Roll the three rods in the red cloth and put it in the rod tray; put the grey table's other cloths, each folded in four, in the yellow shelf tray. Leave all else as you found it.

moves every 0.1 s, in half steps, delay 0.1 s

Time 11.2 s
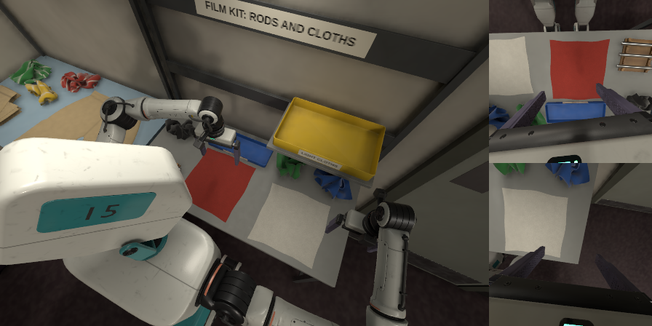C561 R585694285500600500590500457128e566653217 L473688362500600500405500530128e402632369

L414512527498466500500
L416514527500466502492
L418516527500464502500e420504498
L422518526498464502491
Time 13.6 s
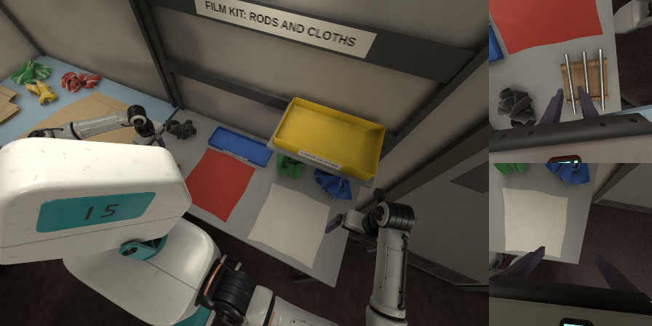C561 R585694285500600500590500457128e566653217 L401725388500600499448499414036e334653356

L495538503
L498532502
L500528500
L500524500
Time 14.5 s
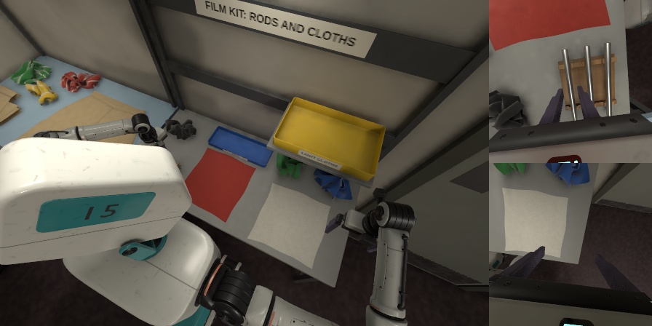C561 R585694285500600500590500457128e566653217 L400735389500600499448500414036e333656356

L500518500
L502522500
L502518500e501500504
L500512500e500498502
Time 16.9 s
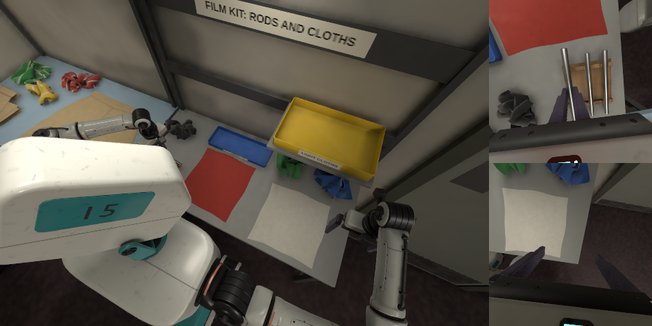C561 R585694285500600500590500457128e566652217 L405727388499600500448500414014e335653358

L594484491e575478546
L602486492
L600490492
L596494491
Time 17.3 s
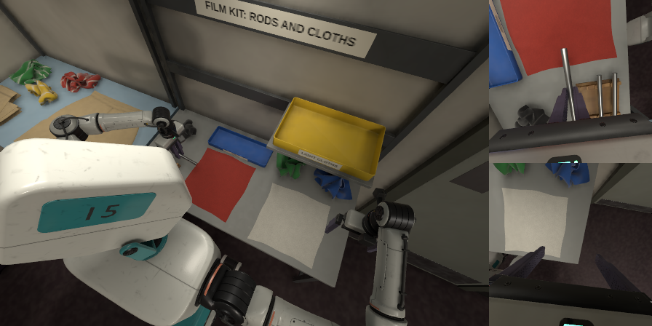C561 R585694285500600500590500457128e566653217 L426723387499600500448500414014e351650367

L590500492
L589506495502498498500
L593510496502496498500
L597514497500496498500
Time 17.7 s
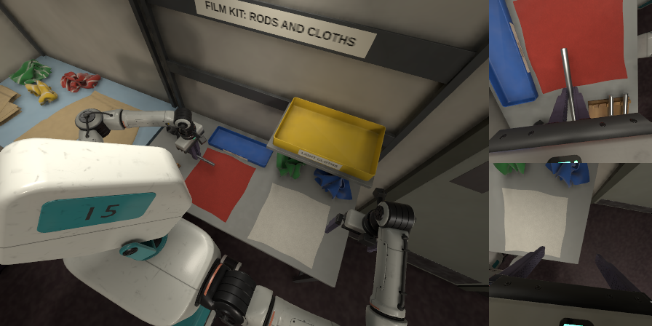C561 R585694285500600500590500457128e566653217 L446724385499600500449500414014e370649374

L597520497500496498500
L591522496502496498500
L581524496502496500500e578510495
L569526498502496500500e572512492
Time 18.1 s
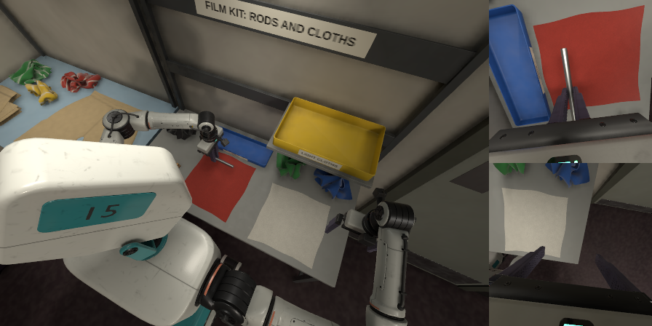C561 R585694285500600500590500457128e566653217 L467728384499600500452500412014e390652375

L551530500502496498500e547516493
L531530500e527512495
L515530501500498498500e514512497
L504530501e508516500
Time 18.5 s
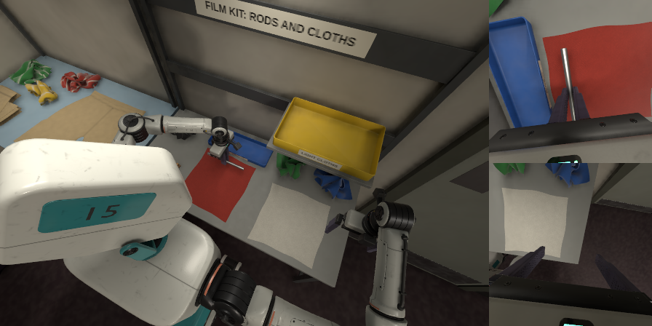C561 R585694285500600500590500457128e566653217 L476735384500600500454500411014e402655373

L500534500
L498536500
L500522500
hold
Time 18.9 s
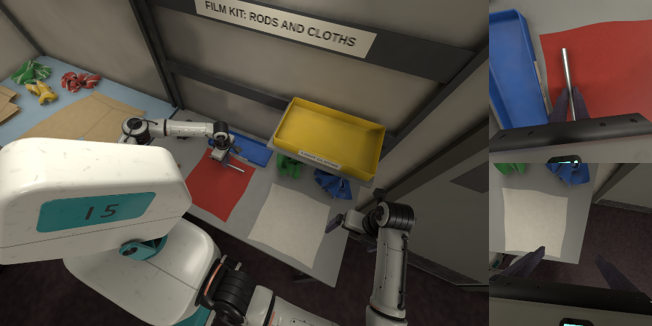C561 R585694285500600500590500457128e566653217 L476742384500600500455500411014e404659373

L500500500
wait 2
L500502500
L500504500
L500506500
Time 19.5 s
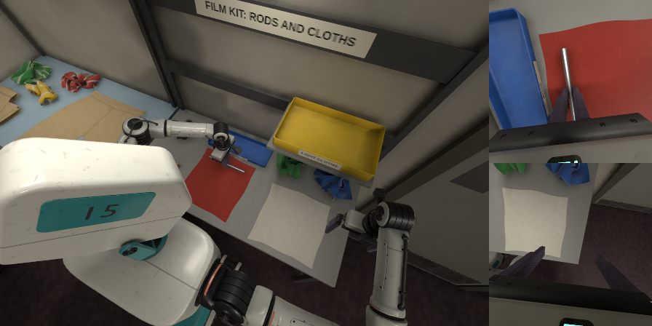C561 R585694285500600500590500457128e566653217 L477742384500600500455500411014e404659373

L500506500
L498506500
L498506500
L500506500
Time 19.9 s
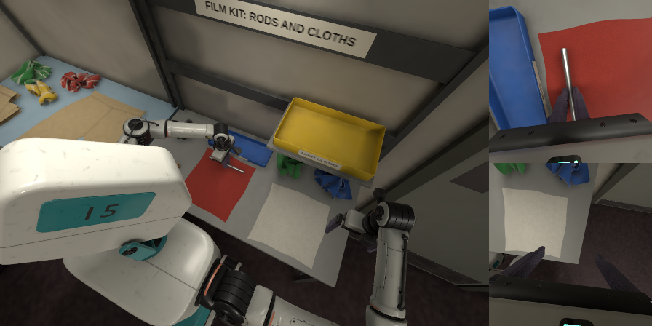C561 R585694285500600500590500457128e566653217 L477744384500600500455500411014e404660373

L500508500
L500500500500500500500
hold
hold
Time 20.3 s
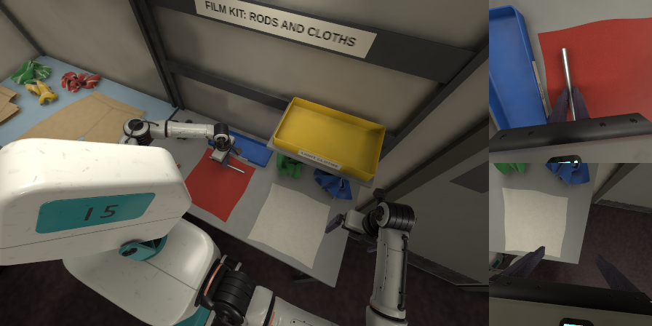C561 R585694285500600500590500457128e566653217 L476744384500600500455500411014e404660373

hold
hold
hold
L500500500500500500510
L500500500500500500507
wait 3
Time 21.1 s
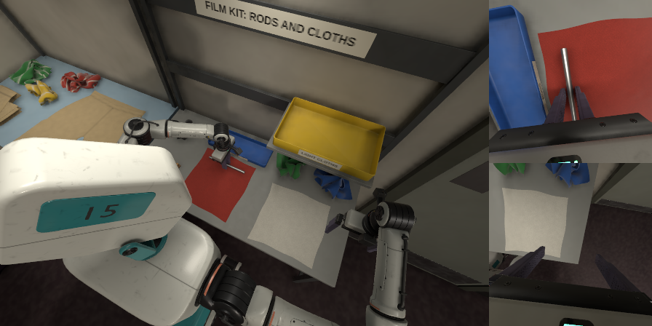C561 R585694285500600500590500457128e566653217 L477744384500600500455500411024e404660373

hold
hold
hold
L500482500
L500464500
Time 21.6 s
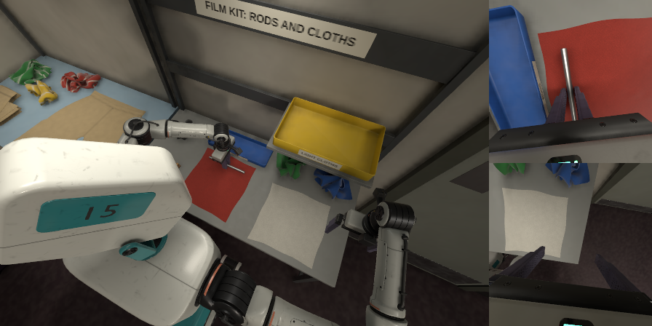C561 R585694285500600500590500457128e566653217 L477743384500600500455500411021e404660373

L500460500
L498464500500500500503
L487470498
L475474499500500500505
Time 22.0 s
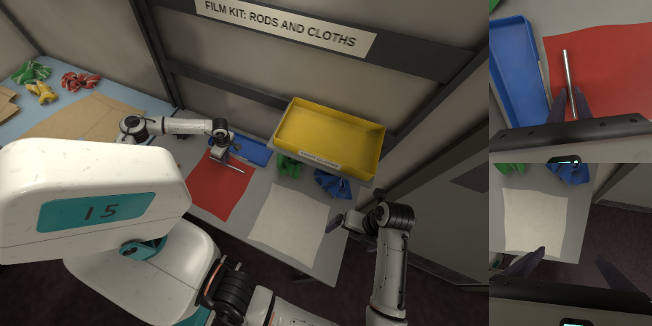C561 R585694285500600500590500457128e566653217 L476735384500600501454500411021e403656373

L456474496
L438476494498500500503
L421478493
L411480493
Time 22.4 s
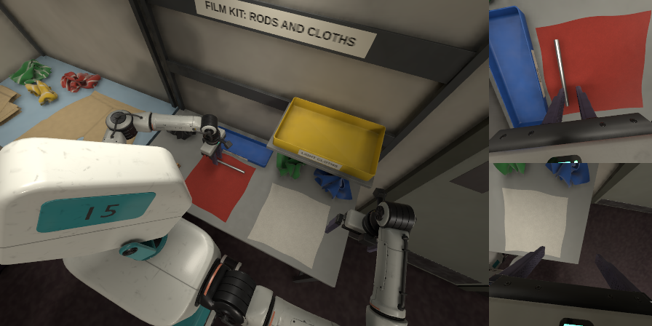C561 R585694285500600500590500457128e566653217 L465730383500600500454500411029e393653375

L405482493
L402484491500500500505
L406490490
L411494493498500502500
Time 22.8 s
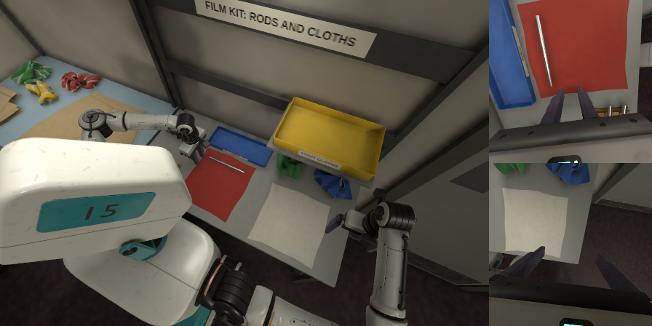C561 R585694285500600500590500457128e566653217 L444726381501600501455501411034e372650374

L411500495498502502500e422498475
L411504493498504502500e420496469
L407506492
L401508493498504502500
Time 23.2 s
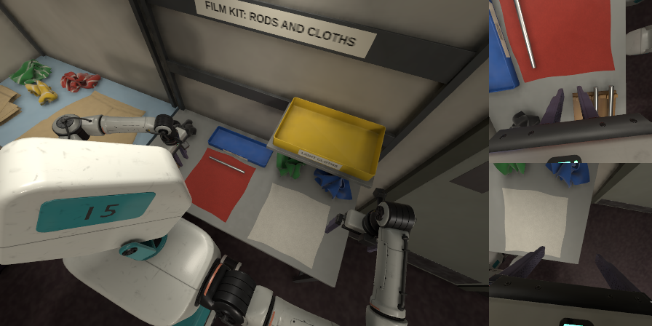C561 R585694285500600500590500457128e566653217 L425726380501600501453501412034e353650368

L400512491
L404514491498504500500
L415514494500504500500
L428516496500504502500
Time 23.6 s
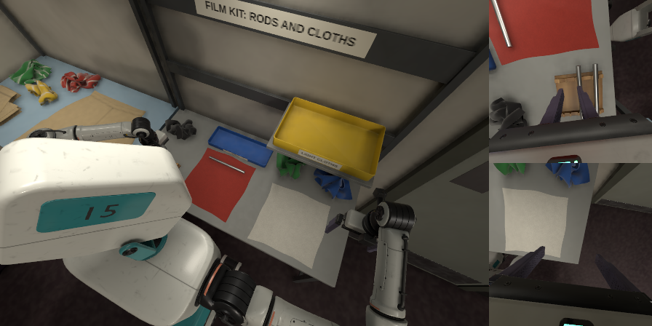C561 R585694285500600500590500457128e566653217 L403728378501600500450500413034e334653356

L448516496498504502500
L467516496
L484518499500502500500
L496520501
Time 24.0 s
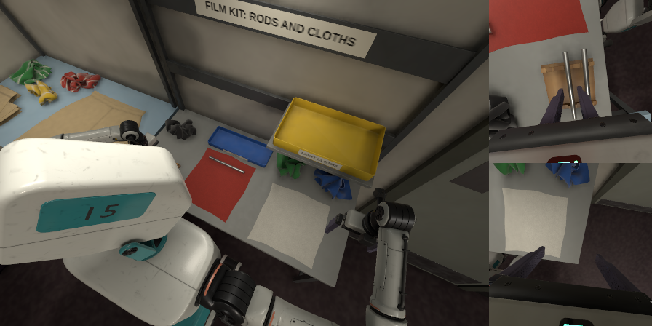C561 R585694285500600500590500457128e566653217 L393732377501600500448500414034e325656347

L500522500
L500526500
L500528500
L500526500
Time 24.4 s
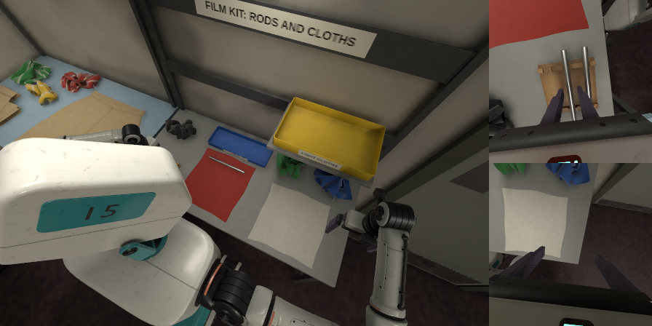C561 R585694285500600500590500457128e566653217 L393737377500600500448500415034e325657347

L500516500
hold
hold
L502500500500500500466
hold
